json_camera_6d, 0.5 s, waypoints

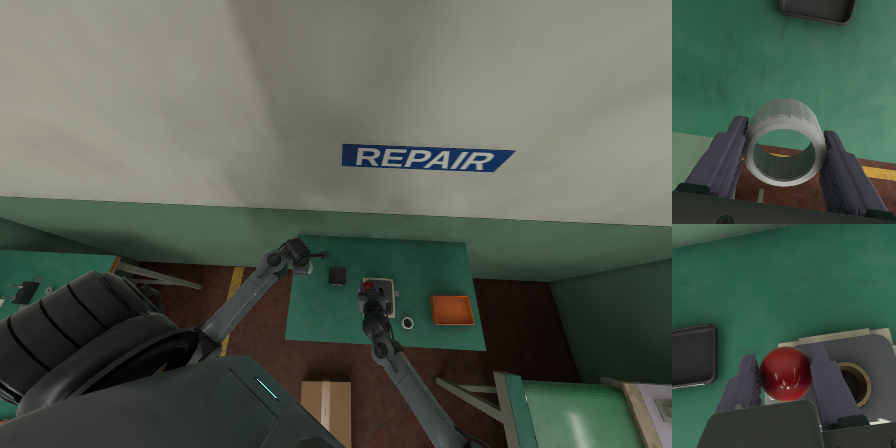R 130 249 900, 1 -35 94, 100 2 -1, 42. L -125 172 910, 0 41 91, -7 91 -40, 58. Base. Camera 1004, 0 -40 -91
{"right": {"position": [0.130, 0.249, 0.900], "rotation": [0.018, -0.938, -0.347, 1.000, 0.022, -0.008], "gripper": 0.042}, "left": {"position": [-0.125, 0.172, 0.910], "rotation": [0.998, 0.062, -0.032, -0.069, 0.912, -0.405], "gripper": 0.058}, "base": [0.000, 0.000, 0.000]}

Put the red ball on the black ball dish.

{"right": {"position": [0.028, 0.226, 0.928], "rotation": [-0.139, -0.917, -0.373, 0.981, -0.179, 0.076], "gripper": 0.032}, "left": {"position": [-0.125, 0.172, 0.910], "rotation": [0.998, 0.062, -0.032, -0.069, 0.912, -0.405], "gripper": 0.049}, "base": [0.000, 0.000, 0.000]}
